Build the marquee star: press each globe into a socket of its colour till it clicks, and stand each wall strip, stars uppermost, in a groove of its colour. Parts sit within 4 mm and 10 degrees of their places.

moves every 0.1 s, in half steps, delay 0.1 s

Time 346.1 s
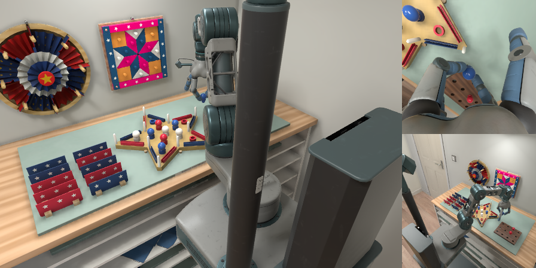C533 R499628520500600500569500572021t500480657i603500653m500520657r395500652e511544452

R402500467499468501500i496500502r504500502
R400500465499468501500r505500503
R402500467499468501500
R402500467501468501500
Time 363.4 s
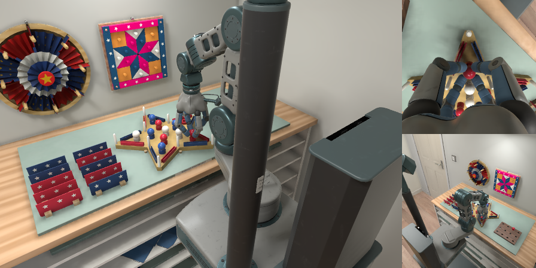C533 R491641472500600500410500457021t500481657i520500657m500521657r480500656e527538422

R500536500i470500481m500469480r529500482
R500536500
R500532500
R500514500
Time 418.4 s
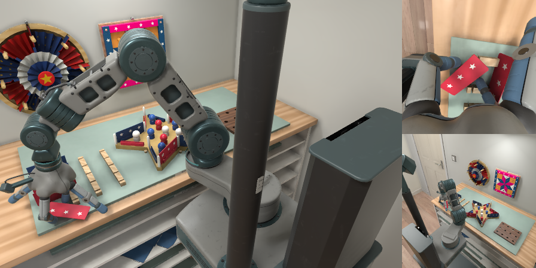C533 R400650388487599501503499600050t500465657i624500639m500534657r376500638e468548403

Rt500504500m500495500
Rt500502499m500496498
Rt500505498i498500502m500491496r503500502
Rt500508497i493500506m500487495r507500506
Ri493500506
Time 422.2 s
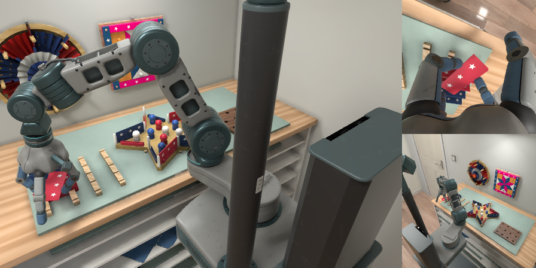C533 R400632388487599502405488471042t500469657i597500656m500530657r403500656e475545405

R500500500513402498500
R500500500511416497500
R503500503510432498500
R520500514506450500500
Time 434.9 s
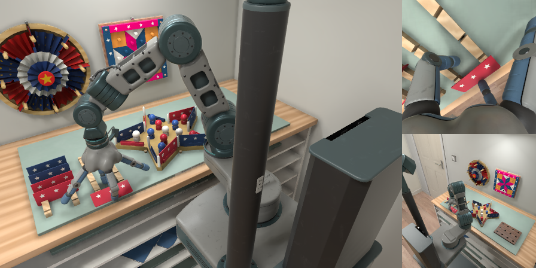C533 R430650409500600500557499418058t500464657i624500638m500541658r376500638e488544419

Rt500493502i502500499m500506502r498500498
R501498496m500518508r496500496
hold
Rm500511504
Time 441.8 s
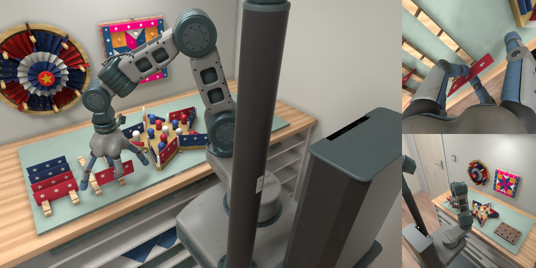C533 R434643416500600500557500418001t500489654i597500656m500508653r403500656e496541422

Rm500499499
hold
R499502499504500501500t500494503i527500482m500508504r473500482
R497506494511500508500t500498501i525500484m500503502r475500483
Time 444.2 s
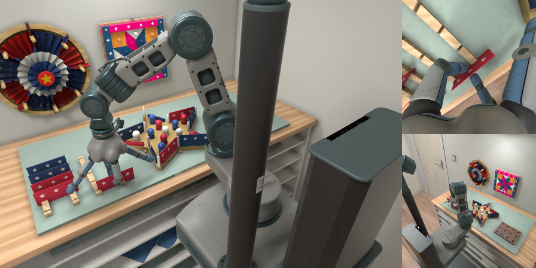C533 R433645414499600502557502418016t500482657i624500639m500517657r376500638e494541421

R519484515497500497500
R520484517497500497500
hold
R501498501
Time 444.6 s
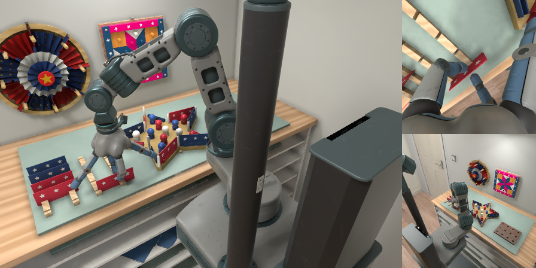C533 R436643417500600500557500418016t500482657i624500639m500517657r376500638e497541422

R500500500
hold
Rt500504500m500496500
hold
R500502500t500505500m500495500
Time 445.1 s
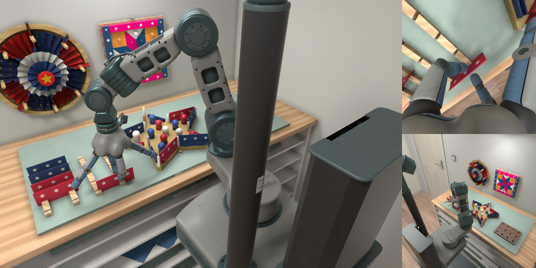C533 R436643417500600500557500418016t500482657i624500639m500517657r376500638e497541422

Rt500505500m500495500
Rt500505500m500495500
Rt500505500m500495500
Rt500505500m500495500
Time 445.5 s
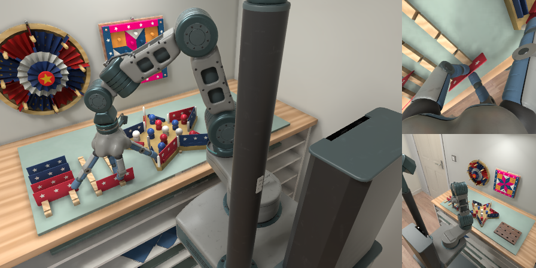C533 R436643417500600500557500418003t500489657i624500639m500511657r376500638e497541422

Rt500505497m500493496
Rt500513491i497500502m500479486r503500503
Rt500520485i494500505m500468475r507500506
Rt500521484i493500506m500467473r507500506
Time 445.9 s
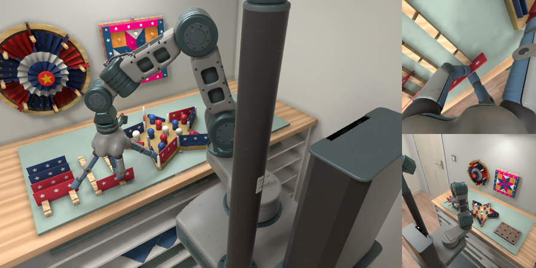C533 R436643417500600500557500418000t500492657i623500639m500508657r376500638e497541422

Rt500521485i493500505r507500506
Rt500521486i493500505m500468475r507500505
Ri493500505r507500505
Ri493500505r507500505
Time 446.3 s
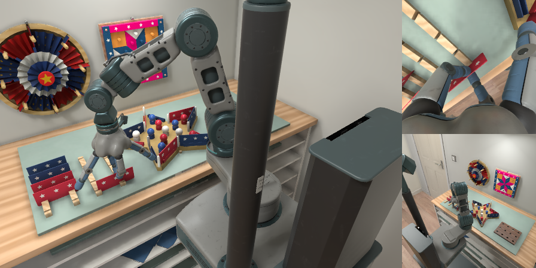C533 R436643417500600500557500418000t500493656i615500646m500507656r385500646e497541422

Ri493500505r507500505
R501494501i493500504r507500505
R501470501i493500504r504500502
R503444503499502501500i494500503r500500499
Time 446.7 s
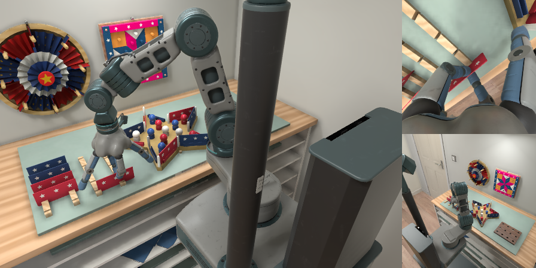C533 R436643417500600500557500418000t500493656i607500651m500507656r393500651e497541422

R512424511499512501500i494500503r497500498
R526422525499522499500
R545442540499530499500i496500502r503500502
R560470553500536500500r503500502
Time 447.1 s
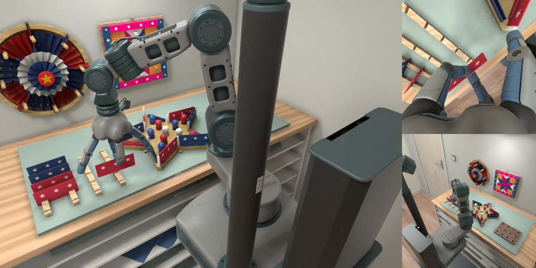C533 R438629419499600500550500413000t500493656i600500655m500507656r392500651e506539424

R568488559500540500500r502500501
R569496561499540499500
R568500562499540499500
R569502561500538500500r502500501
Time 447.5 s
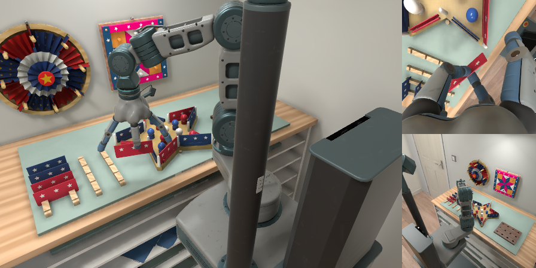C533 R450624430499600499527500404000t500493656i598500656m500507656r395500652e521538426

R569500561500538500500
R569500561500540500500
R568500562499540499500m500468474r503500501
R569500561499538499500
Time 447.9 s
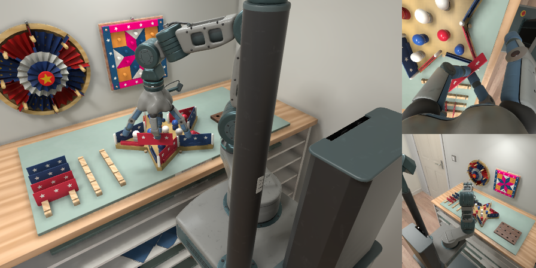C533 R466625444498600499495499400000t500493656i598500656m500507656r396500653e534538426

R569500561500538500500
R569500561500538500500r504500502
R568500562500540500500
R568500562500540500500
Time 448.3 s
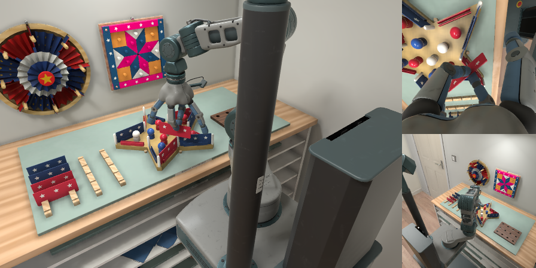C533 R481625458497600499467498406000t500493656i598500656m500507656r399500654e542538423

R568500559500538500500
R566502558500538500500
R558508553500534500500
R545512540500526500500
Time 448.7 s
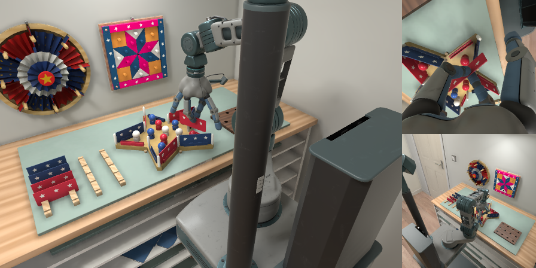C533 R495625470496600499441497419000t500493656i598500656m500507656r402500656e546538422

R524510521500514500500
R509504508
R500500500
R499498499501500499500
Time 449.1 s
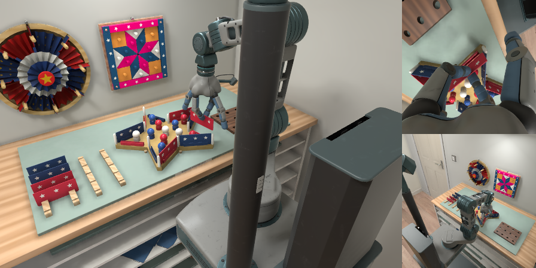C533 R502627476496600499432496427000t500493656i598500656m500507656r402500656e546538423

R499500499
hold
hold
R499508499
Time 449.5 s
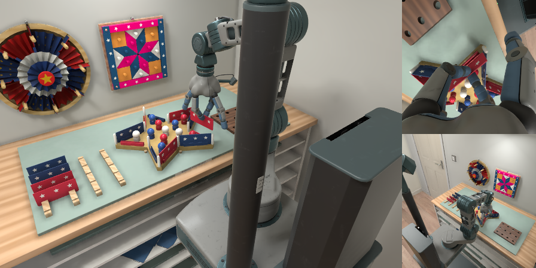C533 R501627476496600499432497427000t500493656i598500656m500507656r402500656e546538423

R497522497500500497500
R494530494498500496500
R490528490
R491526492
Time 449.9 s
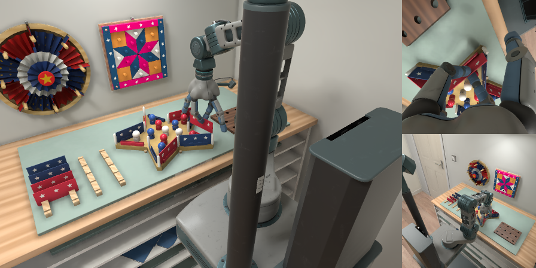C533 R501631475498600499432498427000t500493656i598500656m500507656r402500656e544538425

R496528496
R500532500
R501534501
R500526500
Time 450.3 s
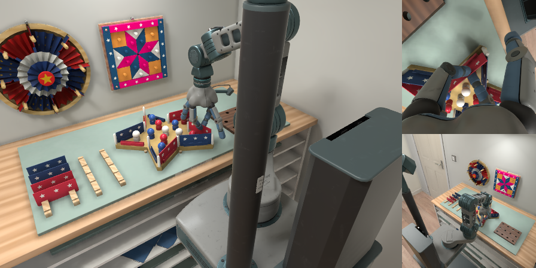C533 R500637474498600498432498427000t500493656i598500656m500507656r402500656e542538427

R500510500
hold
hold
Rt500515491m500476483
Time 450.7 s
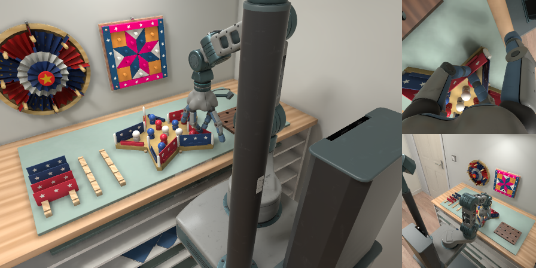C533 R500640474498600499432498427000t500493656i598500656m500507656r402500656e541538428

R500502500t500504498m500493496
R500500500t500499500m500501500
R500496500t500497500m500503500
R496476496500502500500t500495500i502500499m500505500r498500499
R487456490500506500500t500492500i514500492m500508500r486500492
R461456474500518500500t500493501i515500491r485500491e507500487
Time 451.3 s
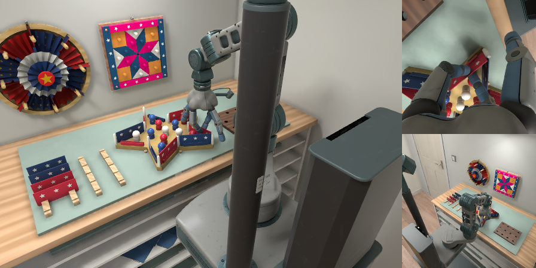C533 R500639474498600498431498427001t500490656i598500656m500510657r402500656e541538427

R435472457500532500500i517500489r485500491
R420486448499538499500i513500491r486500490
R418496444499538499500i510500492r489500491
R418500444500538500500i508500494r492500493
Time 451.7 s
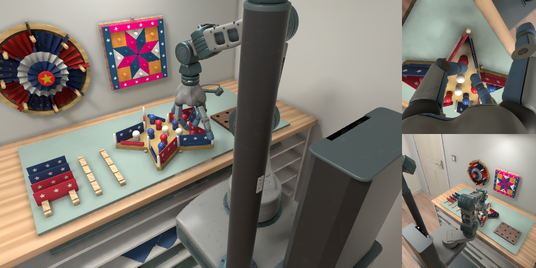C533 R488631466498600499418498443016t500483657i616500645m500517657r384500645e540538425

R418500444500538500500
R417500445499536501500i503500497
R417500445499536501500
R420500445499538501500m500500501
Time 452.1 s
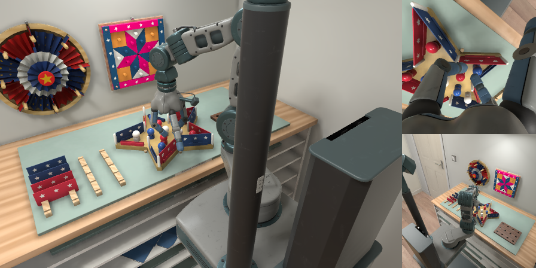C533 R470631454499600500406499467016t500483657i624500639m500517657r377500639e531538425

R418500444500538500500
R418500444499538499500
R418500447497538500500
R418500447499538501500
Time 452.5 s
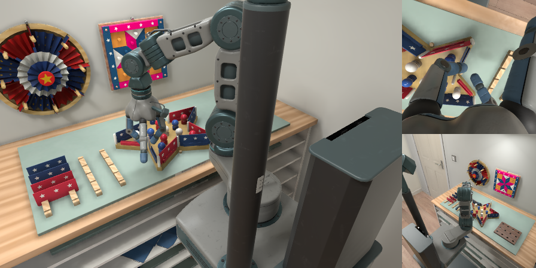C533 R453631442499600500400499495016t500483657i624500638m500518658r376500639e517538425

R420500445501538501500
R418500444500538500500
R418500444500538500500
R418500447499538501500
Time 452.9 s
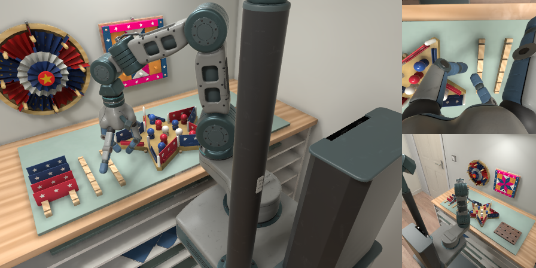C533 R436631430500600500403500523016t500483657i624500638m500518658r376500639e502538422

R420500445499538501500
R420500445500538500500
R418500444501536501500
R418500444501536501500
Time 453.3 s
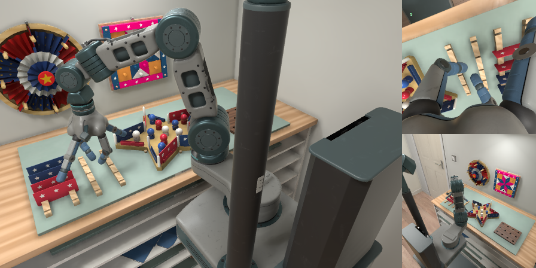C533 R418631419500600500413500549016t500483657i624500638m500518658r376500639e486540416

R420502445500538500500
R418508447499538501500
R423516448499536501500
R440528459501530501500
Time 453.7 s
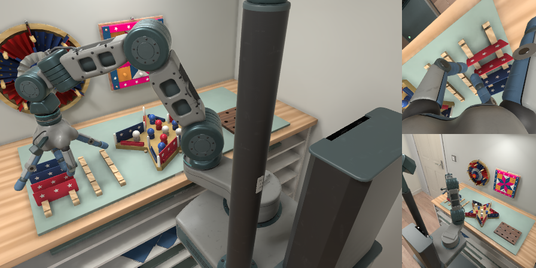C533 R401632407501600500430501571016t500483657i624500638m500518658r376500639e469545409

R458536471501522501500
R479524488500512503500
R494508497
hold
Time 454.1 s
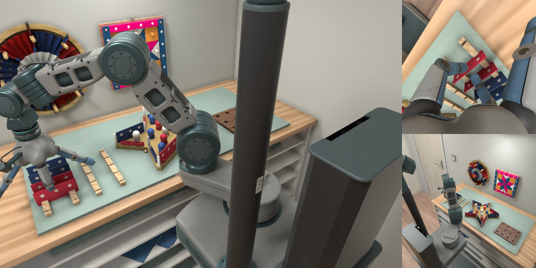C533 R391638400501600500443500582016t500483657i624500638m500518658r376500639e459550404

hold
R500500500
R499510501t500504501m500494500
R499526504
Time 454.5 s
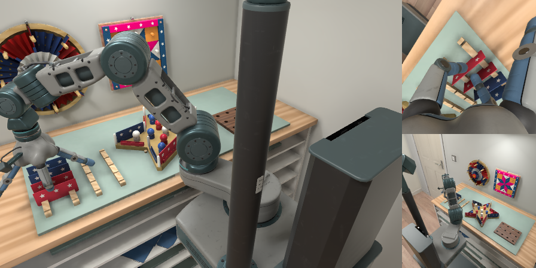C533 R391638400500600500443500582016t500483657i624500638m500518658r376500639e460550404

R499532504t500505500m500494499
R500522503t500506499m500494499
R499510501500500500500t500506500m500494500
Rt500505500m500495500
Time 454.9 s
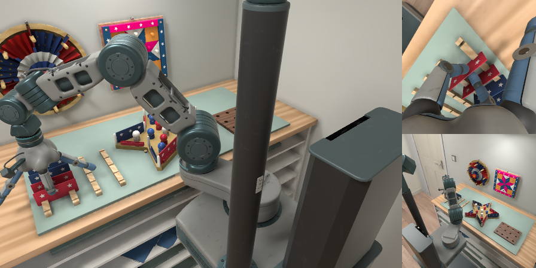C533 R391643401500600500443500582004t500488657i624500638m500511657r376500639e458551404

Rt500500499m500499499
Rt500508494i498500502m500486491r501500501
R500486500t500517488i495500504m500473480r504500504
R501460501t500522484i493500506m500467473r507500506
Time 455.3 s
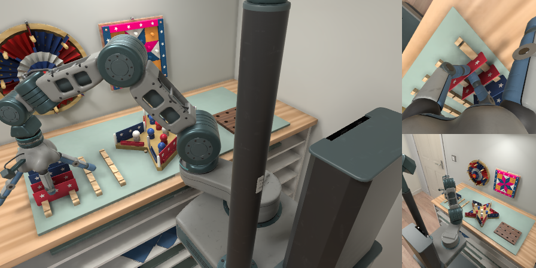C533 R390643401500600500443500582000t500491657i624500638m500508657r377500639e457551404

R507432510500504500500t500521485i493500506m500468474r507500506
R519414526500514500500t500520486i493500505r507500506
R536424552501522499500i493500505r507500505e547478529
R554456577501528499500i493500505r506500504
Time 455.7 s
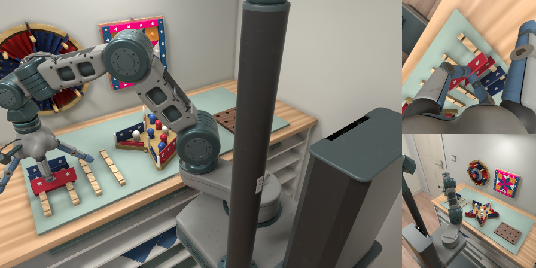C533 R391633402500600500445500583000t500493655i617500644m500507656r383500644e462548405

R563484593501530499500i493500505r505500503
R566496596501532499500t500520487i493500505r507500504
R566500593501532499500i494500504r507500504
R567500595501532499500r507500504
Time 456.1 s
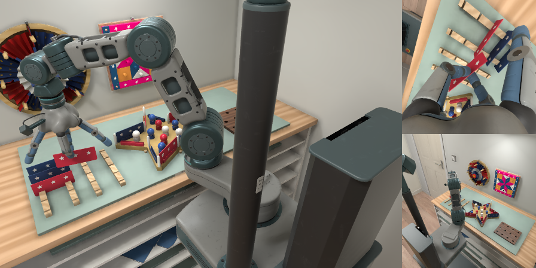C533 R404625421500600501466499594000t500493655i608500651m500507656r391500650e474543414

R566500596501532499500i499500500r507500504
R566500596501530499500
R566500596501530499500i499500500r505500502
R567500595501532499500i496500502
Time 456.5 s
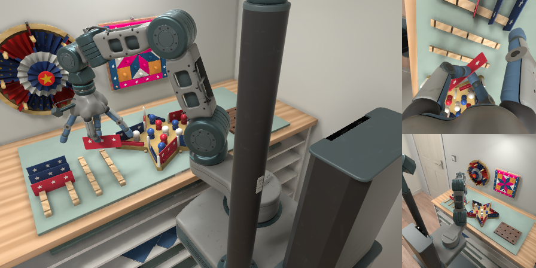C533 R417625439501600502486498599000t500493656i604500653m500507656r398500654e485541421

R560504585503530497500
R548510568501524499500i495500502
R531512543501514499500
R515508522i497500501
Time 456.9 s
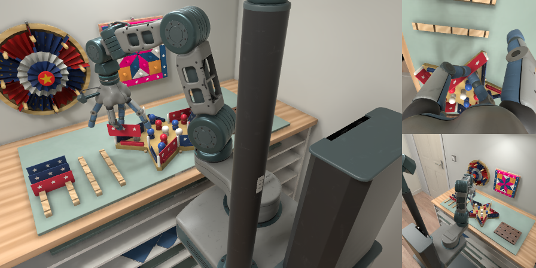C533 R431626459502600502510498600000t500493656i601500654m500507656r402500655e491540427

hold
hold
hold
R500514500504500501500
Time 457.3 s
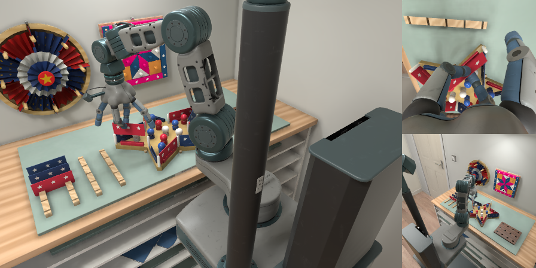C533 R433627462503600503512497599000t500493656i598500655m500507656r402500655e492540428

R500528503507500501500
R500530508
R502526513503500500500
R503528511
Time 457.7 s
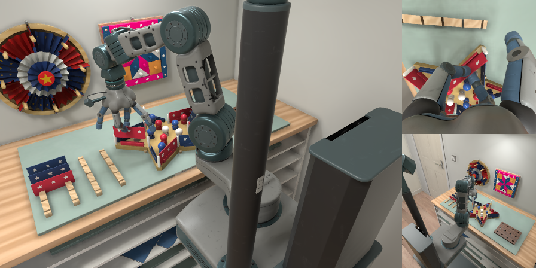C533 R433630463502600505512494599000t500493656i598500655m500507656r402500655e491541428

R503530503
R500532500
R500530500
R500520500
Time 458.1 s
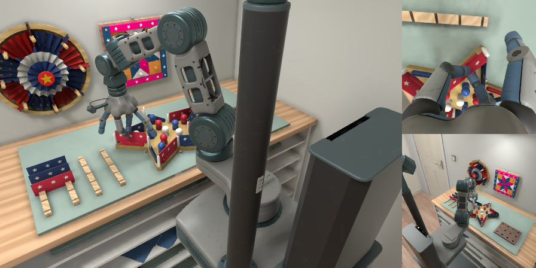C533 R433638464502600506512494599000t500493656i598500655m500507656r402500655e489542429

hold
hold
hold
R500502500t500510494m500482489
Rt500501500m500501500
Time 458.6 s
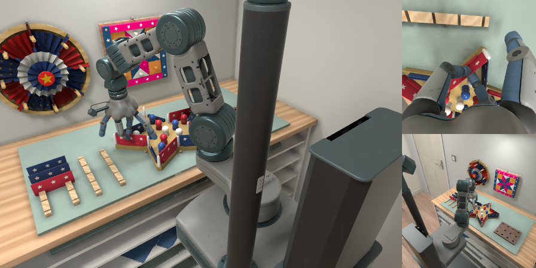C533 R433640464502600506512493599000t500493655i598500655m500507656r402500655e488542430

R500500500t500498500m500502500
R499496499t500496500m500504500
R496476493500498500500t500492500i507500496m500507499r492500496
R487454485500494500500t500491501i516500491m500508500r483500491
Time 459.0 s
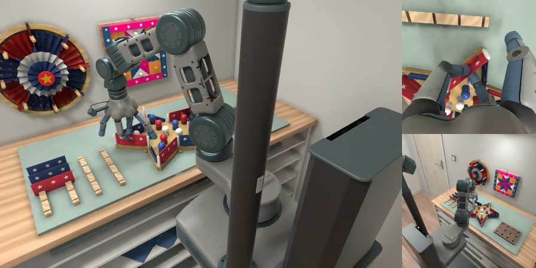C533 R433639464502600506512494599002t500489656i598500655m500510657r402500655e488542430

R464456457497482500500t500495501i518500489m500506501r482500489
R439472431496472499500t500498501i514500491r484500489
R426488415497466500500i511500492
R425496411497466500500i509500493r494500495
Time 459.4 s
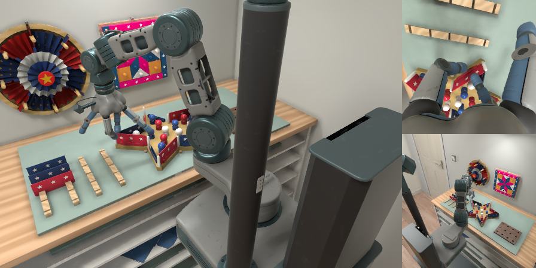C533 R423631454501600505497495600016t500483657i616500645m500517657r383500644e487541426

R426500412497466500500r495500495
R425500414497464500500r496500496
R423500412497464500500i502500498
R425502414496466502500i501500499
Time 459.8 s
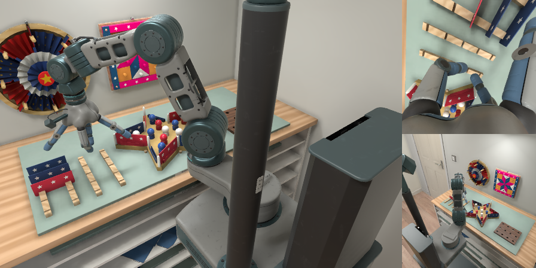C533 R410631437501600503475497597016t500483657i623500639m500517657r378500639e476544419

R425508414496466502500
R429514418496466502500
R444528435497472500500
R462536458497480500500
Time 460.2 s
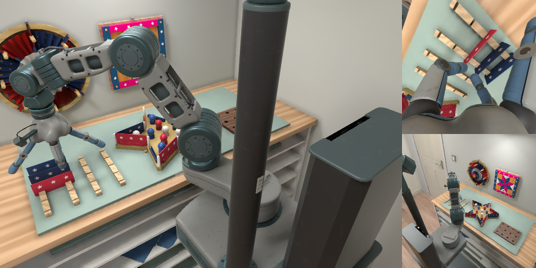C533 R394632419500600501451499587016t500483657i624500638m500517657r376500638e463549412

R483526481499490501500
hold
hold
R501500501
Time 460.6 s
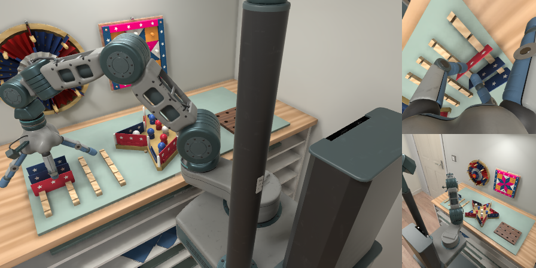C533 R389637413500600500443500582016t500483657i624500638m500517657r376500638e458552410

hold
R500508500t500504500m500495500
R501524501
R500532503t500504500m500495500
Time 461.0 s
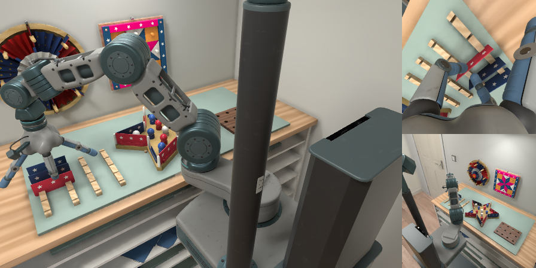C533 R389639413500600500443500582012t500484657i624500638m500516657r376500638e458552410

R500524503t500504500m500495500
R500512500t500504500m500495500
Rt500504500m500495500
Rt500505500m500495500
